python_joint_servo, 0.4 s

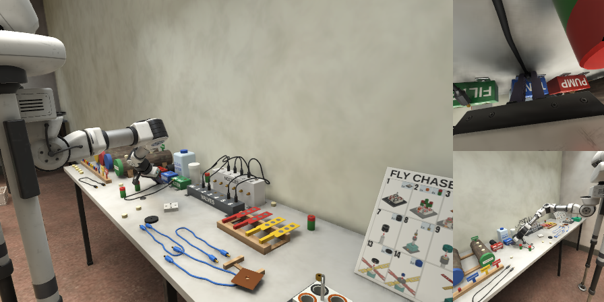R joints 13 93 -117 88 45 -54 -87, 876 264 16, 67 8 -74, -12 99 0, 12. Torso joints 621. Base. Camera -138 -900 504, 80 56 -22, 57 -82 -4
arm.servo_j([0.228, 1.619, -2.049, 1.528, 0.787, -0.950, -1.522])
arm.gripper.move(0.012)
torso.move(0.621)
base.move(0.000, 0.000, 0.000)

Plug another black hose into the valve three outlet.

arm.servo_j([0.276, 1.745, -1.954, 1.620, 0.963, -1.050, -1.579])
arm.gripper.move(0.000)
